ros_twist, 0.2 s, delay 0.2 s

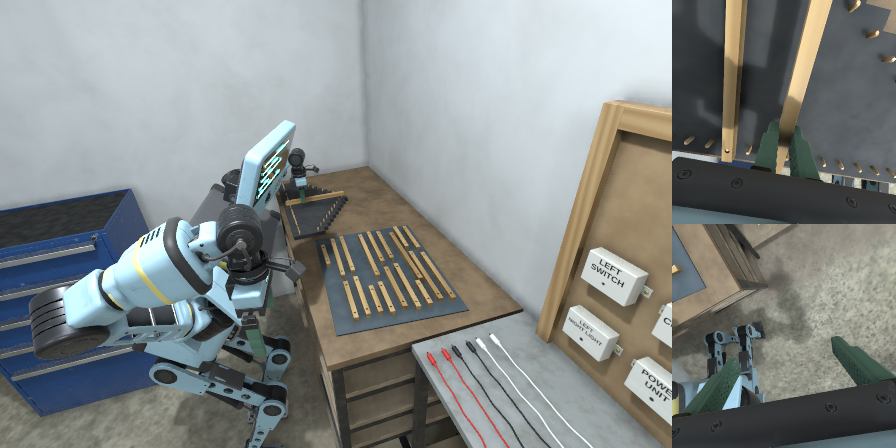R 271 -418 283, 0 0 -100, 0 -100 0, 110. L 272 571 67, -1 0 -100, 19 -98 0, 14. Base. Camera 429 -890 759, -1 87 -50, 100 -4 -8

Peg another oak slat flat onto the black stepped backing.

right_twist: {linear: {x: 0.000, y: 0.000, z: 0.000}, angular: {x: 0.00, y: 0.00, z: 0.00}}
right_gripper: {position: 0.110}
left_twist: {linear: {x: -0.003, y: 0.003, z: -0.006}, angular: {x: -0.01, y: -0.02, z: 0.01}}
left_gripper: {position: 0.000}
cmd_vel: {linear: {x: 0.000, y: 0.000}, angular: {z: 0.00}}
